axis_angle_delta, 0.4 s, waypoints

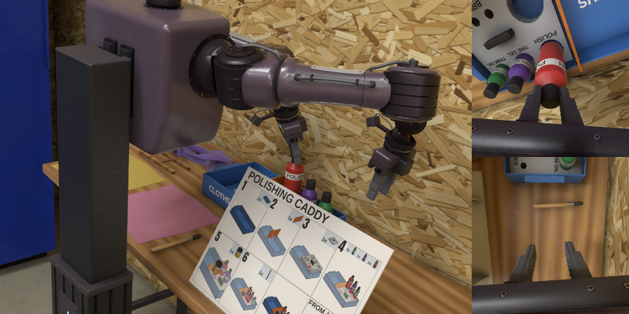R 472 -312 221, 0 21 -98, 100 0 0, 40. L 540 7 174, 26 -17 -95, 57 82 0, 24. Base. Camera -707 -1033 846, 64 66 -39, 74 -67 8

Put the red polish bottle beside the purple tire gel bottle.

right position: 0.0 0.0 0.0
left position: 0.0 0.0 -0.8; gripper: 0.0
